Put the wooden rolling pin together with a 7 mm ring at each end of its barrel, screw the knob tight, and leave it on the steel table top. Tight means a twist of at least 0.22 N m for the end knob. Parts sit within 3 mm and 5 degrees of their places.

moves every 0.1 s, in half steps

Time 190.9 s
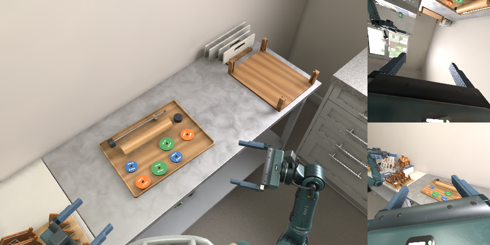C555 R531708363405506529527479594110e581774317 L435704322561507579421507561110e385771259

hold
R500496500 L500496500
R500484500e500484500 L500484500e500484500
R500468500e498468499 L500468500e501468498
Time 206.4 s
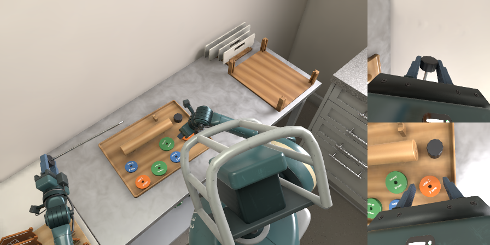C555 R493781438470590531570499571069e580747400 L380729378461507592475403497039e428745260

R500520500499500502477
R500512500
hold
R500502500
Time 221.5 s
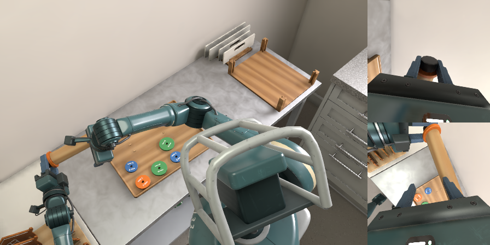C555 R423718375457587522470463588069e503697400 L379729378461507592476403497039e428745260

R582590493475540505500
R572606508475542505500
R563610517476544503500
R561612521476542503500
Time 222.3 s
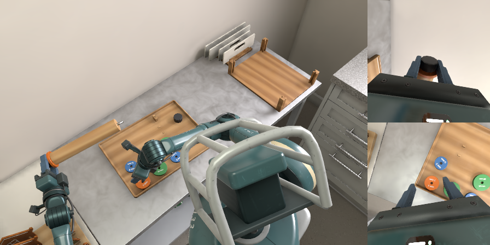C555 R450762381462591515529496596069e532731409 L380729378461507592476403497039e428745260

R527550509489520503500
R514526503
hold
R500500500500500500500
hold
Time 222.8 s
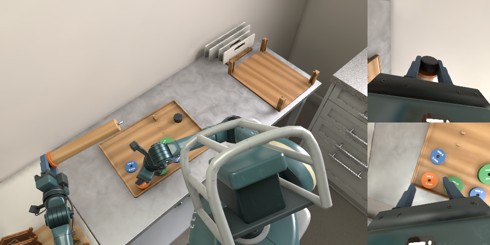C555 R452767382461591515535500594069e538735409 L379729378461507592476403497039e428745260

R498502499
R493516501
R487536502
R486548502
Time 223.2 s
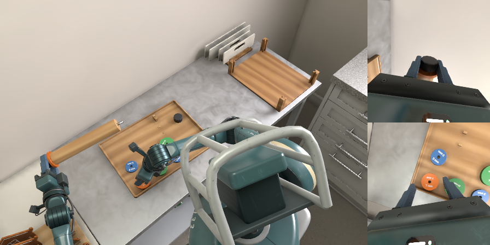C555 R451771382462591515535500594069e537736408 L380729378461507592476403497039e428745260

R486552502
R490546502500500500500
R496538500
R497526501
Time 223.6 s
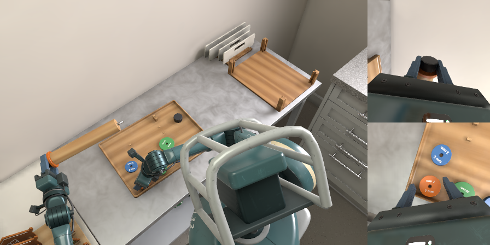C555 R448781383462591515535500594069e537739405 L380729378461507592476403497039e428745260

R500518500500500500477
hold
R501504498
hold
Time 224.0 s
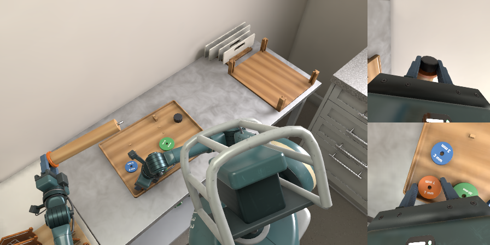C555 R448783383462591515535500594058e538740405 L380729378461507592476403497039e428745260

hold
hold
hold
R500480500
R502456501499500502500
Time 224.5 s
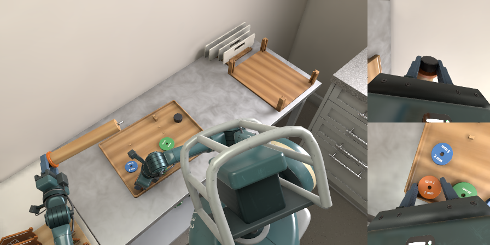C555 R448781383462591514535500594057e538740405 L379729378461507592476403497039e428745260

R503428506492504507500
R506410510484510514500
R511408514474520525500
R513416518465526532500
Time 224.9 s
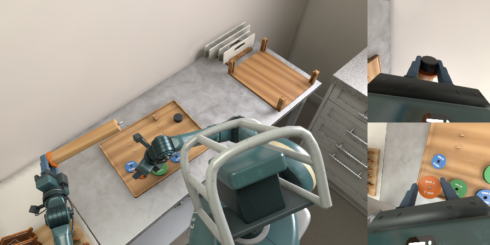C555 R450762385450587506544519588057e542737409 L379729378461507592476403497039e428745260

R514422521459528535500
R513420523459528535500
R510420523461528536500
R507418522461528536500
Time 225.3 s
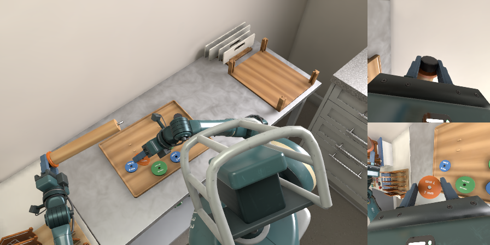C555 R453745390429570494550556566057e556738411 L380729378461507592476403497039e428745260

R505418521459528535500
R501418521459528535500
R499418520461528536500
R495418518461528536500
